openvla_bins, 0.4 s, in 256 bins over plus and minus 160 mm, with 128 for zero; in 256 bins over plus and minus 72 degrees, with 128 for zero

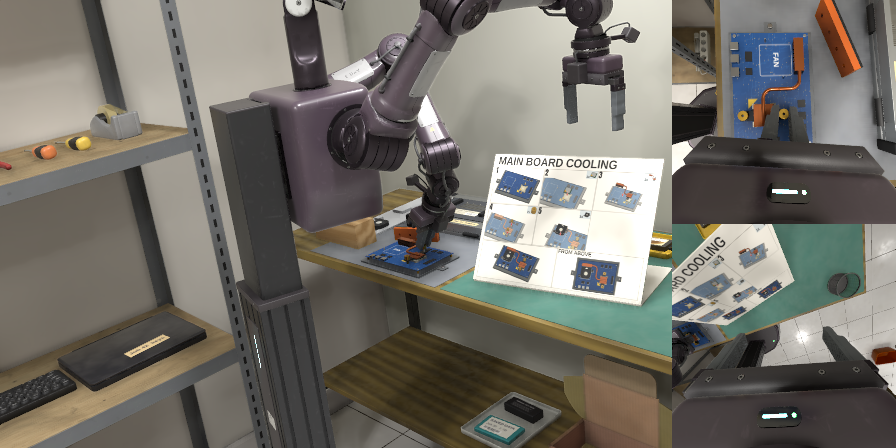R 486 -195 1406, 15 94 31, 40 23 -89, 110. L 222 47 1895, -13 72 68, 83 -30 47, 13. Base. Camera 717, -15 -94 -31

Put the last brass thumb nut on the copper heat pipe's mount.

128 128 128 128 128 128 255 128 130 129 128 128 128 24 128 128 128
